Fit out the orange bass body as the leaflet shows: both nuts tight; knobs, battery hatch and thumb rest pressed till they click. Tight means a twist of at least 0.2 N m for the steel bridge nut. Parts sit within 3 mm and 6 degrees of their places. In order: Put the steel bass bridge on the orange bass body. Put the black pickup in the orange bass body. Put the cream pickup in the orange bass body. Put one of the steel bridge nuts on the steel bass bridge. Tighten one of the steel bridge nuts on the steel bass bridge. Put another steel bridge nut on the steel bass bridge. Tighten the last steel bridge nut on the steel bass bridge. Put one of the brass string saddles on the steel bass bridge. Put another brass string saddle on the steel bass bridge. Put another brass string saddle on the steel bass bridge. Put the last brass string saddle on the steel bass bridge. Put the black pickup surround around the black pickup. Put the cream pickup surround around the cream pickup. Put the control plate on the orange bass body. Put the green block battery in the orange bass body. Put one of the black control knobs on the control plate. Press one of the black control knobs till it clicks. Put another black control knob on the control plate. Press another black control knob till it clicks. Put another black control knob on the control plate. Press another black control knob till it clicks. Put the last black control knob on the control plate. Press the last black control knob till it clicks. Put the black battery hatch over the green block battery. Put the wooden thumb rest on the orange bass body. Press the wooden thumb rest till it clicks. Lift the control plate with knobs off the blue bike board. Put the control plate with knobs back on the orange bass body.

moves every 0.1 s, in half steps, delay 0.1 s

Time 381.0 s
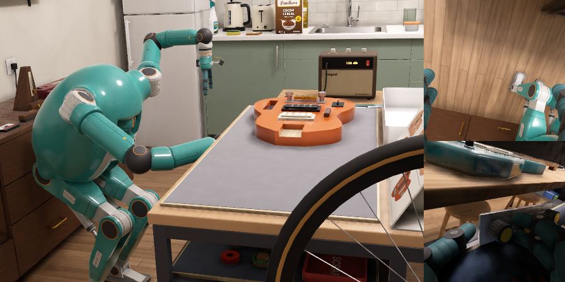C517 R553651726585519548552472419041t500470646i512529647m488529646e435640667 L490622850500600500490500401126t500575645i512426647m488426647e428571893

R500502500
R500504500
R500506500
hold
hold
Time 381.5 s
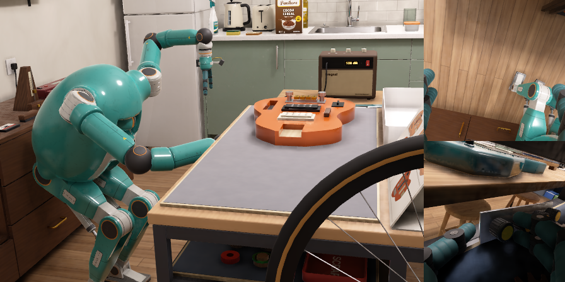C517 R553652726585519548552471419041t500470646i512529647m488529646e435640667 L490622850500600500490500401126t500575645i512426647m488426647e428571893

Rt500505500i500495500m500496500
hold
Rt500506500i500495500m500495500
Rt500506500i500495500m500496500
Rt500506500i500494500m500496500
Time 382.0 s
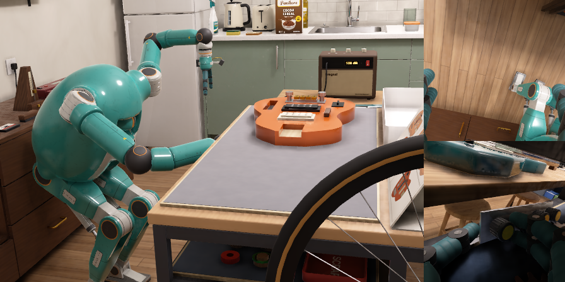C517 R553652726585519548552472419031t500476646i512524647m488524646e434640667 L490622850500600500490500401126t500575645i512426647m488426647e428571893

Rt500500499i500499500m500496501
Rt500503499i500497499m500499500
Rt500509496i500493497m500495498
Rt500517494i500488496m500490496
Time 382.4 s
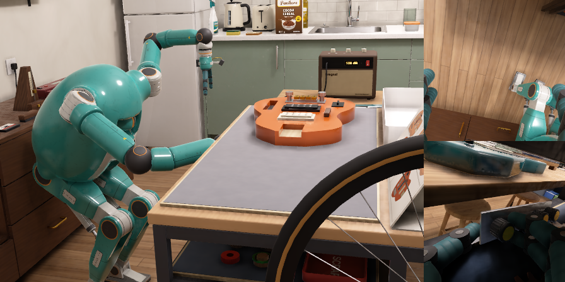C517 R553652726585519548552471419028t500478645i512523647m488522647e435640667 L490622850500600500490500401126t500575645i512426647m488426647e428571893

Rt500520492i500485495m500486495
Rt500517494
Ri500486496m500486496
hold
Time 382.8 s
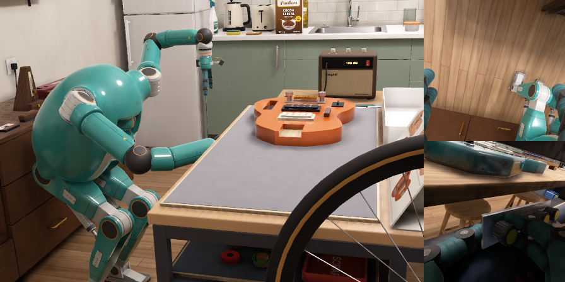C517 R553652726585519548552472419019t500483644i512519646m488520645e434640667 L490622850500600500490500401126t500575645i512426647m488426647e428571893

Ri500487496
hold
hold
hold
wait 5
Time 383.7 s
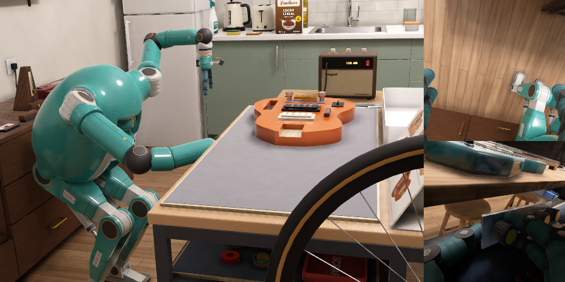C517 R553652726585519548552471419018t500483644i512518646m488519645e434640667 L490622850500600500490500401126t500575645i512426647m488426647e428571893

hold
hold
hold
hold
hold
hold
hold
hold
hold
Rm500487495
hold
Rt500514495
hold
hold
R500500500
hold
hold
hold
hold
hold
hold
hold
hold
hold
hold
hold
hold
hold
hold
hold
hold
hold
hold
hold
Rm500487495
hold
hold
hold
Rt500514495
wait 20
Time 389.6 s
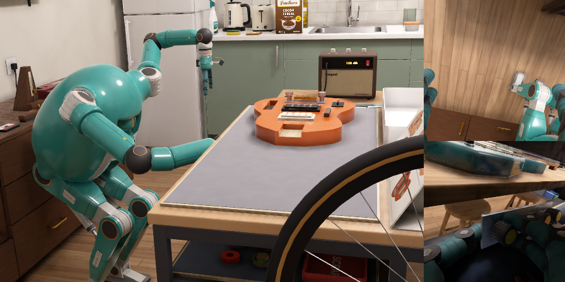C517 R553652726585519548552471419018t500483644i512518646m488519645e435640667 L490622850500600500490500401126t500575645i512426647m488426647e428571893

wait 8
R500496500502500498500t500513495
R500494500501500496500
R498492498503500493500m500487495
R495492497505500493500
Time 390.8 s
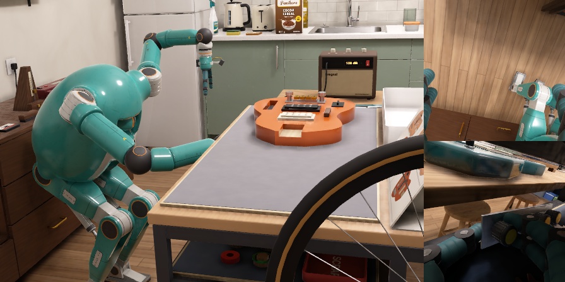C517 R553651726586517548551471419018t500483644i512518646m488518645e434641667 L490622850500600500490500401126t500575645i512426647m488426647e428571893

R495492497504500491500m500487495
R493490497504500491500
R493490497504500491500
R493490497506500491500
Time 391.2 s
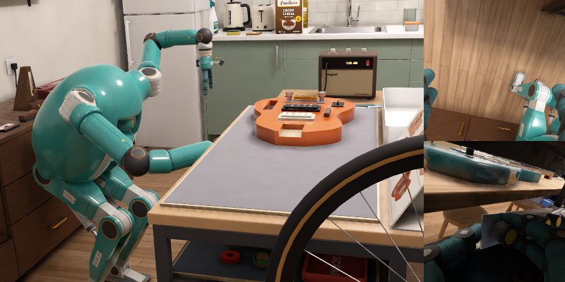C517 R551649725587510549549471418018t500483644i512518646m488518645e432642666 L490622850500600500490500401126t500575645i512426647m488426647e428571893

R493492497504500491500
R493492497504500491500
R493490495504500491500
R493492495505500493500
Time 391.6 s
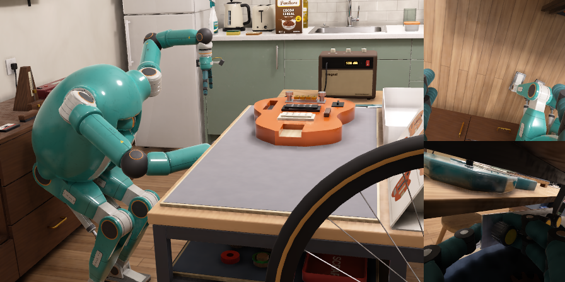C517 R550647724587503549548471417018t500483644i512517646m488518645e431643665 L490622850500600500490500401126t500575645i512426647m488426647e428571893

R493492495503500493500
R491492498503500493500
R491494496503500493500
R491494496
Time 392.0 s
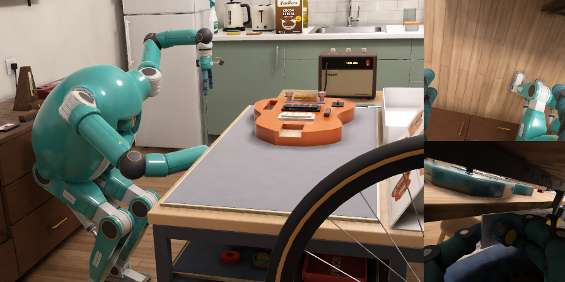C517 R548646723587498549546471416018t500483644i512517646m488518645e429644663 L490622850500600500490500401126t500575645i512426647m488426647e428571893

R491494496501500496500
R493496495
R495498497
hold
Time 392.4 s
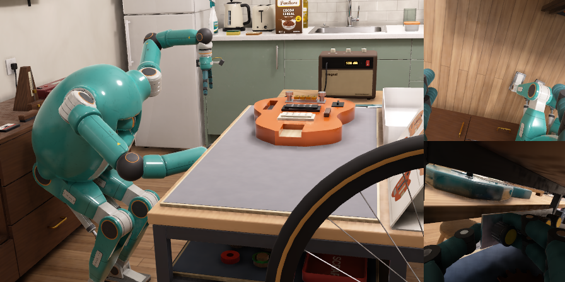C517 R547645722587496549546471416018t500483644i512517646m488518645e428644663 L490622850500600500490500401126t500575645i512426647m488426647e428571893

hold
hold
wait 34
R496498499502498498500i500488495
R491496498
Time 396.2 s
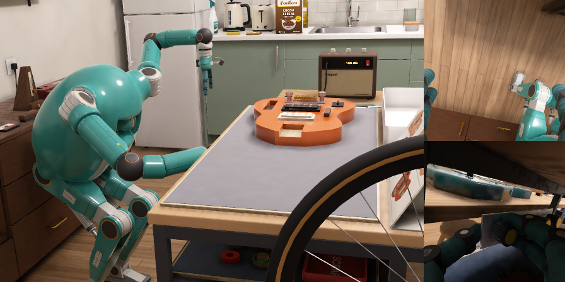C517 R547645722587495549546471416018t500483644i512517646m488518645e428643662 L490622850500600500490500401126t500575645i512426647m488426647e428571893

R485494495
R476496493i500489496
R468492486500500498500
R460492486
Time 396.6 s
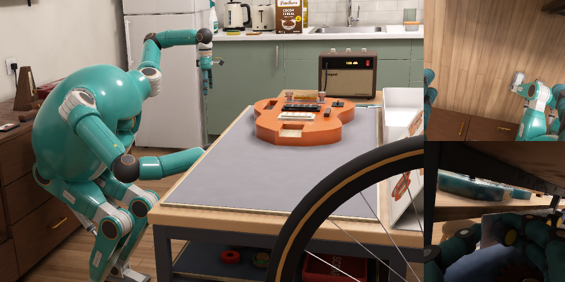C517 R542644721587495550546471416018t500483644i512517645m488518645e423646660 L490622850500600500490500401126t500575645i512426647m488426647e428571893

R453494489500500500500
R445494491498500502500
R438494495498500502500
R434494495496500503500
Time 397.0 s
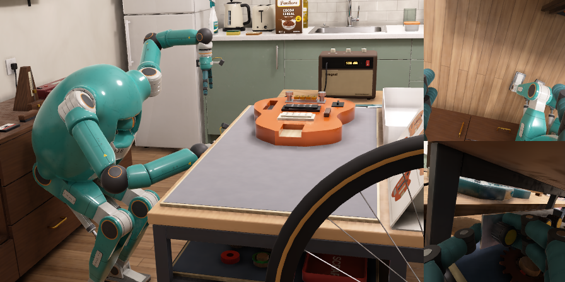C517 R530642718587497549546471416017t500483644i512517645m488518645e412656659 L490622850500600500490500401126t500575645i512426647m488426647e428572893

R428494499495498505500
R425494503495496507500
R422494508495494507500
R422494508495494507500
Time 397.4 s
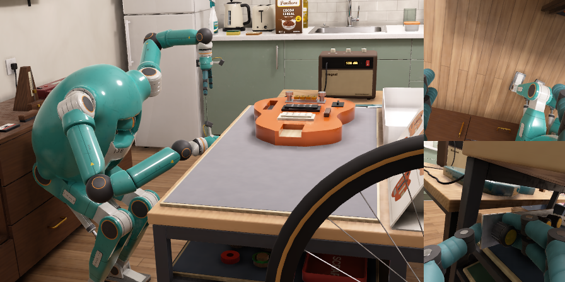C517 R514641719586503551550471418017t500483644i512517645m488518645e400661657 L490622850500600500490500401126t500575645i512426647m488426647e428572893

R422494510495496507500
R423494514494496509500
R426494516492492512500
R428494517492490512500
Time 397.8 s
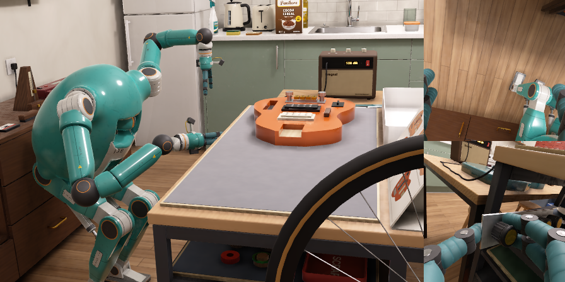C517 R498640721583512554555471422017t500483644i512517645m488518645e389661654 L490622850500600500490500401126t500575645i512426647m488426647e428572893

R434494516490488512500
R442492516488486513500e486450460
R466492513483484506500
R488494511477480497500
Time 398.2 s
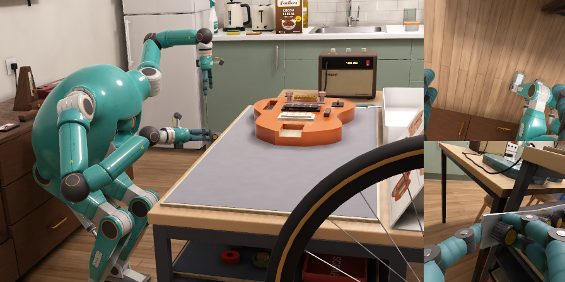C517 R486639725576523560565469430017t500483644i512517645m488518645e386652646 L489621850500600500490500401126t500575645i512426647m488426647e428571893

R499494506474480493500
R501492504474480491500
R499492506474480491500
R499494506474480491500
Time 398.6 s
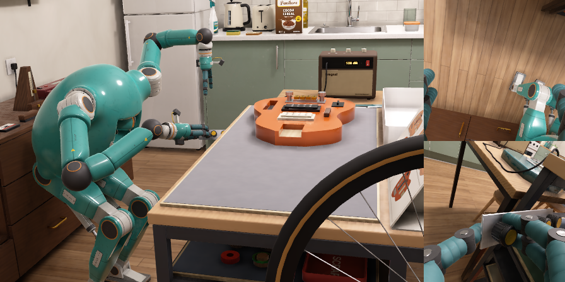C517 R485638726568532566572453448017t500483644i512517645m488518645e391640641 L490622850500600500490500401126t500575645i512426647m488426647e428571893

R500494508474480493500
R500494508474480493500
R499494506474480491500
R499494506474480491500
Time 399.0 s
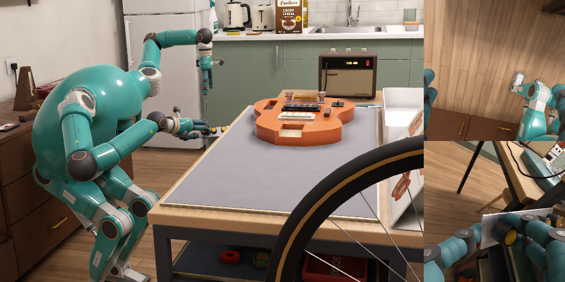C517 R485637728560541568575441469017t500483644i512517645m488518645e396633639 L490622850500600500490500401126t500575645i512426647m488426647e428571893

R499492506474480493500
R500492508474480493500
R498492509474480493500
R498494509474480491500
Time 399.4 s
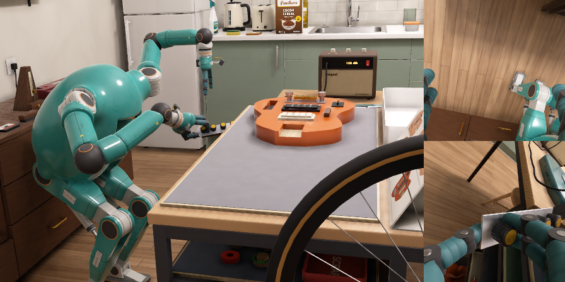C517 R485636729552552568575434493017t500483644i512517645m488518645e403627639 L490622850500600500490500401126t500575645i512426647m488426647e428571893

R500494508474480491500
R500492508474480493500
R499492506474482493500
R499494506474482491500
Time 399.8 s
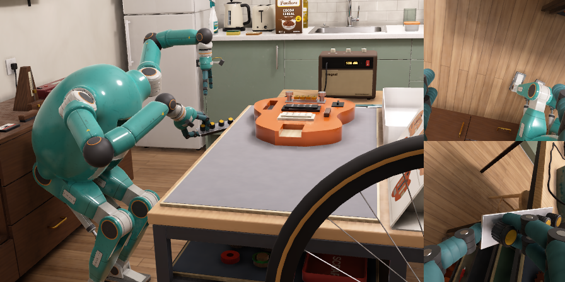C517 R484635731546562564570431517017t500483644i512517645m488518645e410622641 L490622850500600500490500401126t500575645i512426647m488426647e428571893

R500494508474480491500
R500492508474480493500
R498492509474480493500
R498494509476480493500
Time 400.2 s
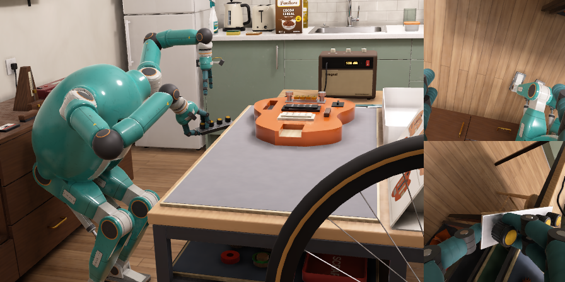C517 R484634732541571558563433538017t500483644i512517645m488518645e416619643 L490622850500600500490500401126t500575645i512426647m488426647e428571893

R498494509476482493500
R500494508476482493500
R499494506485488495500
hold
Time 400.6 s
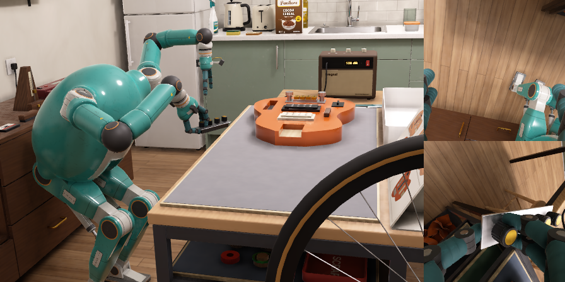C517 R484633734537579550553438558017t500483644i512517645m488518645e423613647 L490622850500600500490500401126t500575645i512426647m488426647e428571893

hold
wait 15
R500498500500500498500 L500498500
R500490500e498494500 L498492500e498492500
R500480500m500487495e499488504 L498482500e496476499
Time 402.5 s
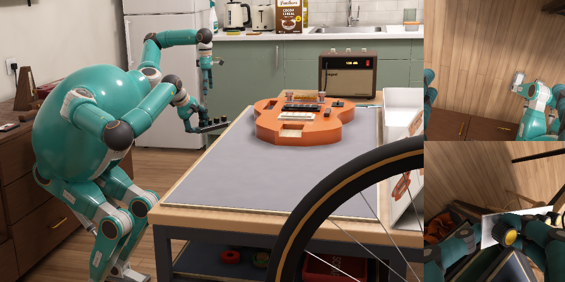C517 R484633734537579549553438559017t500483644i512517645m488518645e423613647 L490621850500600500490500401126t500575645i512426647m488426647e428571893

R498468500e495480507 L498470500e493456497
R498460500e495472507 L500460500e493442495
R500450500e495466507 L500452500e492438493
R500448500e498464509 L500450500e492442493
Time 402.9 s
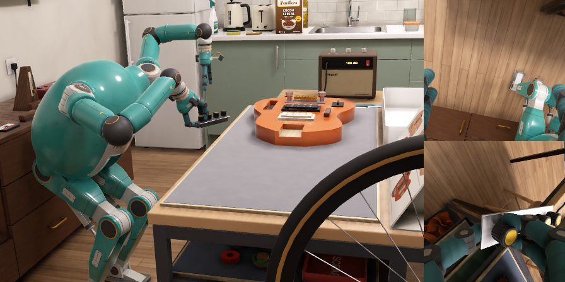C517 R483625734537579549553438559017t500483644i512517645m488518645e423607648 L489614850500600500490500401126t500575645i512426647m488426647e427560892

R500454500e497464507 L500454500e495448497
R500460500500500498500e495466505 L500460500500500498500e496452499
R500458498e495464505 L502460500e496452499
R500460500e495464503 L502460500e498452498
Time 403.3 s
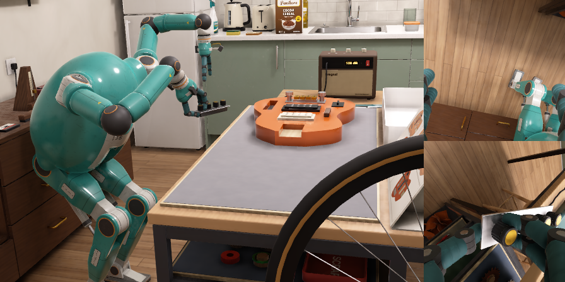C517 R483615734538579549552438559017t500483644i512517645m488518645e422599650 L489604850501600499490500401126t500575645i512426647m488426647e426549892

R500460500e495464505 L500460500e500454498
R500458500e497464505 L500458500e500454498
R500458500e497464505 L500460500e500456500
R500458500e495462505 L500460500e500456500
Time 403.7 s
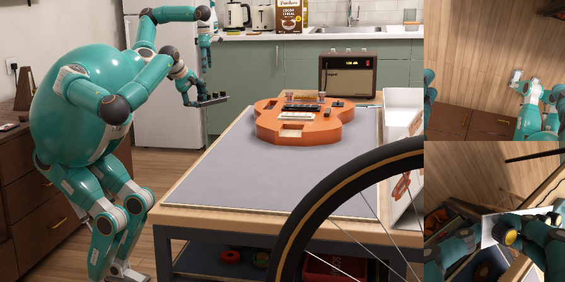C517 R483606734538579549552438559017t500483644i512517645m488518645e421591651 L489595850501600499490500401126t500575645i512426647m488426647e426539892

R500456500e495460503 L500458500e498454500
R500458500e495462503 L500460500e498454500
R500460500e495462503 L500462500e500454500
R500458500e495460503 L500458500e500454500
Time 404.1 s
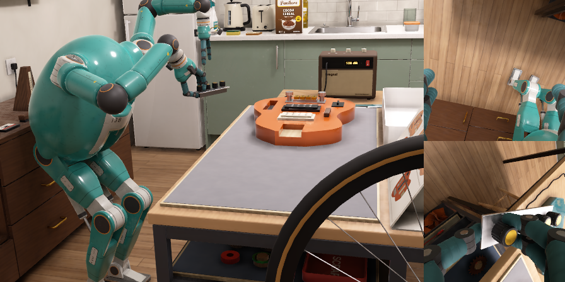C517 R483598734538579549552438559017t500483644i512517645m488518645e420582652 L489586850501600499490499401126t500575645i512426647m488426647e426529891

R500456500e493460506 L500456500e498454500
R500458498e493462506 L500460500e500454502
R500460498e491462506 L500460500e500452502
R500462500e491462506 L500462500e500450502
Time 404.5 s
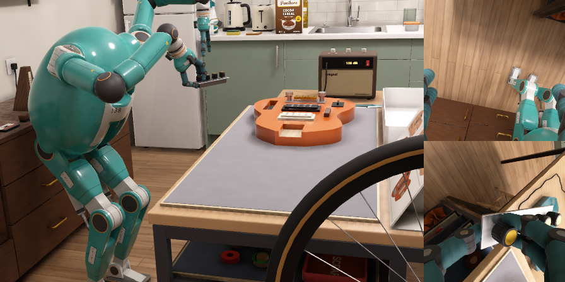C517 R484589734538579549552438559017t500483644i512517645m488518645e419574653 L489577850501600499490499401126t500575645i512426647m488426647e426519892

R500468500e487466507 L500468500e502450502
R500480500e487476507 L502480500500500502500e504456501
R500496500500500502500e493492506 Le506472499
Re498504502
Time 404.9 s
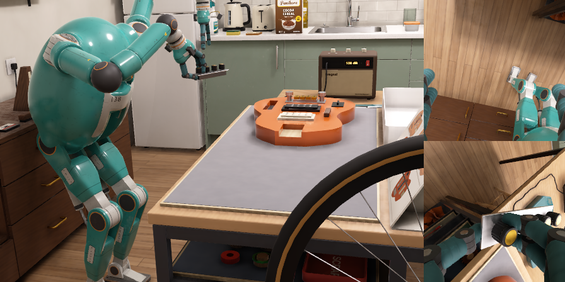C517 R483583734538579549552438559017t500483644i512517645m488518645e417569654 L489572850500600500490500401126t500575645i512426647m488426647e427510892

Rt500513496 L500500500
hold
hold
Ri500490496
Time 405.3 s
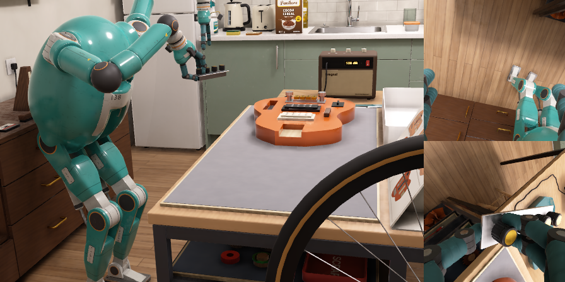C517 R483584734537579549553439559018t500483644i512517645m488518645e417569655 L490572850500600500490500401126t500575645i512426647m488426647e427510892

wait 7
Rt500514495
B503499500
B510496500
B520492500
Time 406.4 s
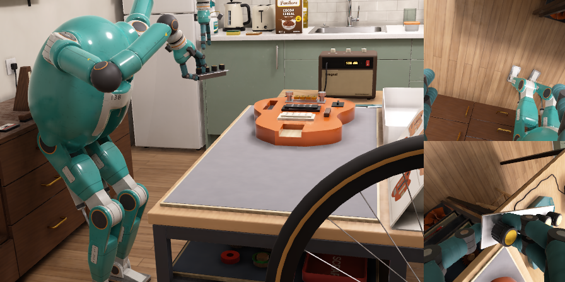C517 R484583734537579549553439559017t500483645i512517645m488518645e418569653 L490572850500600499490499401126t500575645i512426647m488426647e428510890

R505502495502500500500 B531488500
R505502495 B540485500
B548482500
B554480501
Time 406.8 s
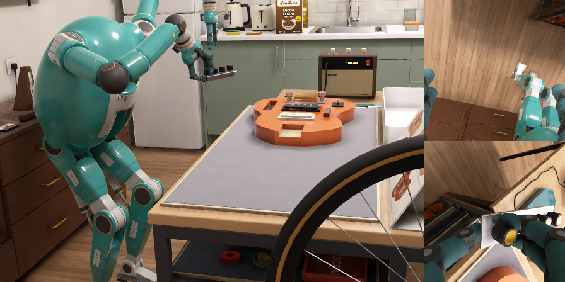C517 R495584723537579549553439559017t500483645i512517645m488518645e430569641 L500572839500600499490499401126t500575645i512426647m488426647e440510878

B559478501
B562477500
B564476500
B563476500
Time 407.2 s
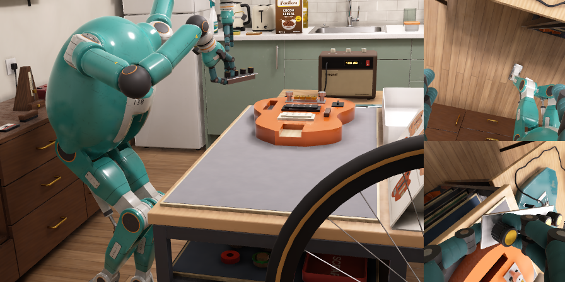C517 R514584703537579549553439559017t500483645i512517645m488518645e450569621 L520572819500600499490499401126t500575645i512426647m488426647e459510858

B561477500
B558479500
B553481501
B546483501
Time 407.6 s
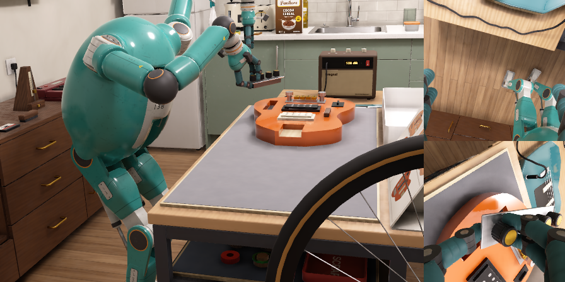C517 R533584683537579550553439559017t500483645i512517645m488518645e469569602 L539572800500600500490500401126t500575645i512426647m488426647e478510839

B537486500
B528489500
Ri500490497 B519493500
B509497500
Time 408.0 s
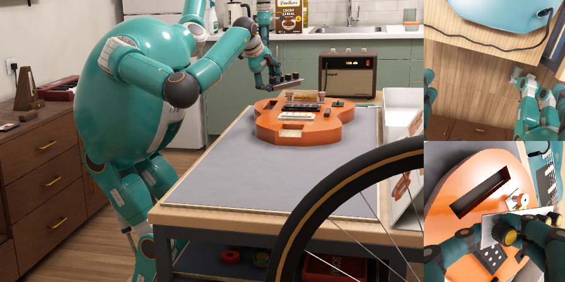C517 R545584672537579550553439559017t500483645i512517645m488518645e479569592 L550572788500600500490500400126t500575645i512426647m488426647e488510829

hold
Ri500490496
hold
hold
